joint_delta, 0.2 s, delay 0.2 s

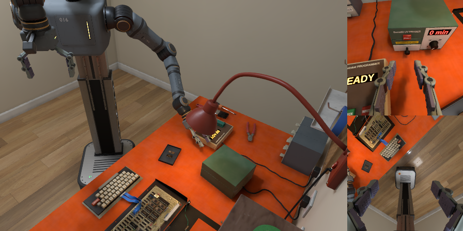R joints 106 -22 11 7 -116 25, 606 22 1327, 0 0 -100, 0 -100 0, 106. L joints -22 47 85 -8 -30 -105, 445 589 836, 62 47 -62, 60 -80 -1, 40. Torso joints 814. Camera 1295 289 1704, -77 12 -62, 13 99 4

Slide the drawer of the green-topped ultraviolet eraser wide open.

R500500500500500500501 L523488475512513475500
